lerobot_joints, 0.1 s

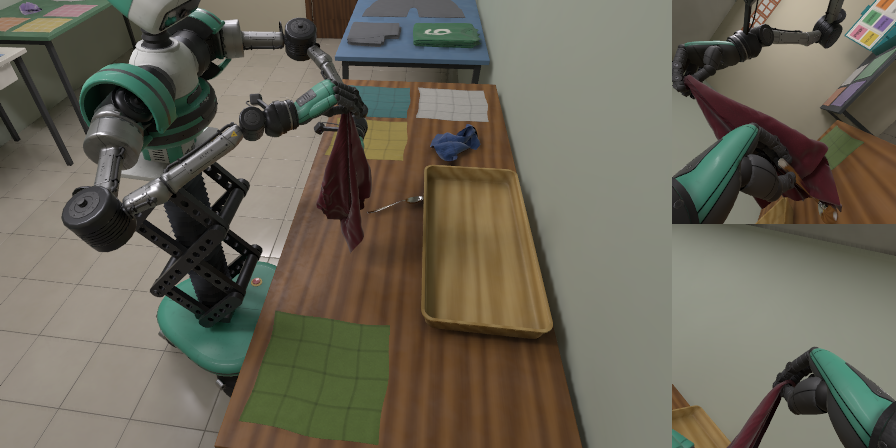R joints 42 73 -28 128 37 -21 47, 533 -167 1222, 71 41 -57, 49 29 82, 0, tips 15 55 118, 24 53 125, 4 55 125, -12 49 122, -27 51 109. L joints 93 22 -112 78 13 34 60, 502 -134 996, 11 -65 -75, 14 76 -63, 12, tips 15 -33 124, 21 -59 125, 4 -60 125, -12 -60 122, -27 -62 109. Torso joints 295. Base. Camera 652 -1044 1680, -14 74 -66, 99 16 -3
{"right_j1.pos": 42.1, "right_j2.pos": 73.4, "right_j3.pos": -28.0, "right_j4.pos": 127.8, "right_j5.pos": 36.6, "right_j6.pos": -21.4, "right_j7.pos": 46.9, "right_grip.pos": 0, "right_thumb_x.pos": 14.6, "right_thumb_y.pos": 55.1, "right_thumb_z.pos": 118.4, "right_index_x.pos": 24.4, "right_index_y.pos": 53.0, "right_index_z.pos": 125.2, "right_middle_x.pos": 4.4, "right_middle_y.pos": 54.9, "right_middle_z.pos": 124.5, "right_ring_x.pos": -12.3, "right_ring_y.pos": 49.3, "right_ring_z.pos": 121.8, "right_little_x.pos": -27.3, "right_little_y.pos": 51.1, "right_little_z.pos": 109.0, "left_j1.pos": 93.3, "left_j2.pos": 22.2, "left_j3.pos": -111.7, "left_j4.pos": 78.2, "left_j5.pos": 13.4, "left_j6.pos": 33.6, "left_j7.pos": 59.6, "left_grip.pos": 12, "left_thumb_x.pos": 15.3, "left_thumb_y.pos": -33.3, "left_thumb_z.pos": 124.1, "left_index_x.pos": 21.0, "left_index_y.pos": -59.5, "left_index_z.pos": 125.4, "left_middle_x.pos": 4.2, "left_middle_y.pos": -60.3, "left_middle_z.pos": 125.2, "left_ring_x.pos": -12.4, "left_ring_y.pos": -60.3, "left_ring_z.pos": 121.6, "left_little_x.pos": -27.1, "left_little_y.pos": -61.9, "left_little_z.pos": 109.5, "t1.pos": 294.6, "forward.pos": 0.0, "left.pos": 0.0, "turn_left.pos": 0.0}

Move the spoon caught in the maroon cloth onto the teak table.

{"right_j1.pos": 42.1, "right_j2.pos": 73.4, "right_j3.pos": -28.0, "right_j4.pos": 127.8, "right_j5.pos": 36.6, "right_j6.pos": -21.4, "right_j7.pos": 46.9, "right_grip.pos": 0, "right_thumb_x.pos": 19.7, "right_thumb_y.pos": 75.0, "right_thumb_z.pos": 105.8, "right_index_x.pos": 19.0, "right_index_y.pos": 34.0, "right_index_z.pos": 115.9, "right_middle_x.pos": 5.0, "right_middle_y.pos": 45.4, "right_middle_z.pos": 119.8, "right_ring_x.pos": -12.3, "right_ring_y.pos": 50.1, "right_ring_z.pos": 121.8, "right_little_x.pos": -27.3, "right_little_y.pos": 51.0, "right_little_z.pos": 109.0, "left_j1.pos": 93.3, "left_j2.pos": 22.2, "left_j3.pos": -111.7, "left_j4.pos": 78.3, "left_j5.pos": 13.4, "left_j6.pos": 33.6, "left_j7.pos": 59.6, "left_grip.pos": 10, "left_thumb_x.pos": 15.3, "left_thumb_y.pos": -35.6, "left_thumb_z.pos": 123.6, "left_index_x.pos": 21.0, "left_index_y.pos": -57.5, "left_index_z.pos": 124.9, "left_middle_x.pos": 4.2, "left_middle_y.pos": -59.8, "left_middle_z.pos": 125.2, "left_ring_x.pos": -12.4, "left_ring_y.pos": -58.3, "left_ring_z.pos": 121.6, "left_little_x.pos": -27.2, "left_little_y.pos": -60.4, "left_little_z.pos": 109.5, "t1.pos": 294.6, "forward.pos": -0.1, "left.pos": -0.3, "turn_left.pos": 0.0}
